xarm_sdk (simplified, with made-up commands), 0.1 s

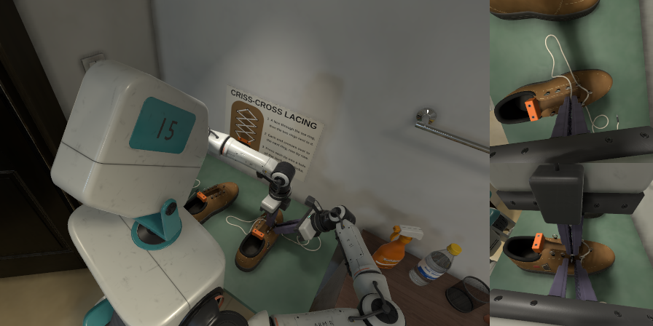R 477 -82 92, -19 62 -76, 98 13 -14, 14. L 470 -43 99, 0 0 -100, 99 12 0, 3. Base. Camera -52 -315 924, 56 46 -68, 70 -71 9
right.set_servo_cartesian([476.7, -82.2, 92.1, -169.7, -39.5, 90.7])
right.set_gripper_position(96)
left.set_servo_cartesian([470.4, -42.9, 99.4, 179.8, -0.1, 97.0])
left.set_gripper_position(22)
base.move(0.0, 0.0, 0.0)

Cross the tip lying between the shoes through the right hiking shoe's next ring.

right.set_servo_cartesian([475.8, -78.2, 90.7, -169.8, -39.6, 90.8])
left.set_servo_cartesian([471.1, -43.4, 98.3, 179.8, -0.2, 96.9])
left.set_gripper_position(1)
